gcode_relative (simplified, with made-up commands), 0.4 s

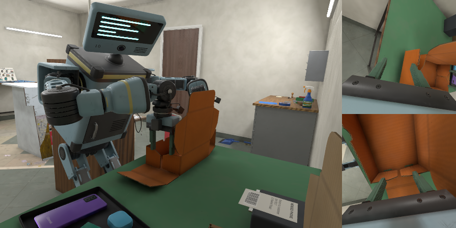R 513 -126 82, 2 1 -100, 100 3 2, 72. L 519 230 87, 51 -35 -78, 2 -91 42, 64. Base. Camera 961 -710 358, -57 80 -20, 81 59 4

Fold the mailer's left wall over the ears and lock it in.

T1 G91 G1 X0.0 Y0.0 Z0.0 A0.0 B0.0 C0.0 S72.3
T2 G91 G1 X1.2 Y-63.5 Z-3.1 A-13.6 B-0.2 C0.2 S64.1
